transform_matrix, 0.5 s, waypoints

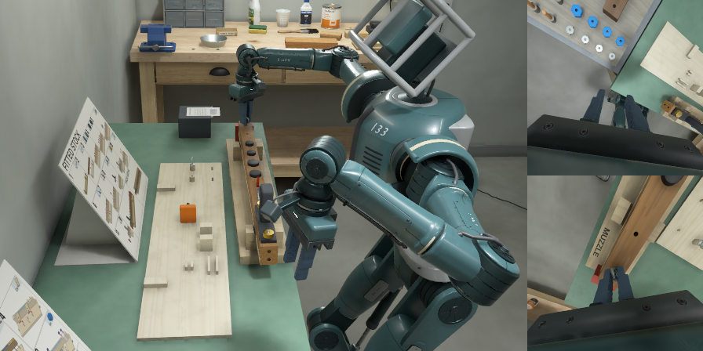R 365 -542 982, 0 0 -100, 76 65 0, 10. L 358 419 1113, 14 -7 -99, 28 -96 10, 36. Base. Camera 523 1261 1733, -11 -88 -47, -99 11 3
right matrix: -0.647 0.763 0.004 0.365 0.763 0.647 -0.003 -0.542 -0.005 0.002 -1.000 0.982; gripper: 0.010
left matrix: 0.951 0.277 0.139 0.358 0.288 -0.955 -0.067 0.419 0.114 0.104 -0.988 1.113; gripper: 0.036
base: 0.000 0.000 0.000

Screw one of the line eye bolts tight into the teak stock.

right matrix: 0.062 0.998 0.002 0.365 0.998 -0.062 -0.005 -0.542 -0.005 0.002 -1.000 0.982; gripper: 0.003
